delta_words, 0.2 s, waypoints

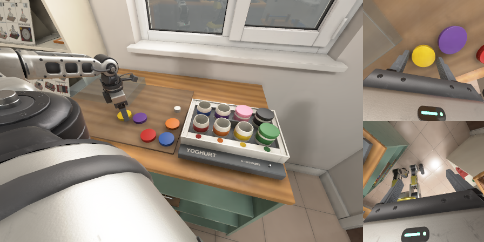R 395 161 -100, 0 100 0, 70 0 -72, 110. L -249 415 460, 0 100 0, 51 0 -86, 70. Base. Head 46 45. Camera 446, 0 71 70, 100 0 0

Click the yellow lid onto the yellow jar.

R right 0 L down 6 tipaway 0 B500500500
